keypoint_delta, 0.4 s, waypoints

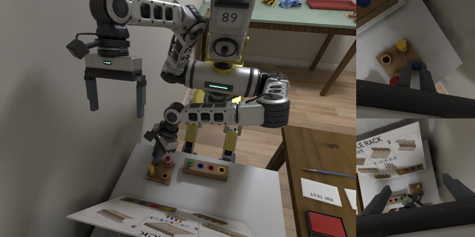R -150 304 324, -8 90 -43, -97 3 24, 110. L -95 625 397, -37 91 -20, -49 0 87, 17. Base. Camera 689, -1 72 69, 100 2 0

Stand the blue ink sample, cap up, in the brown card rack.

R500500500 L501464500503501495499501503 B500500500
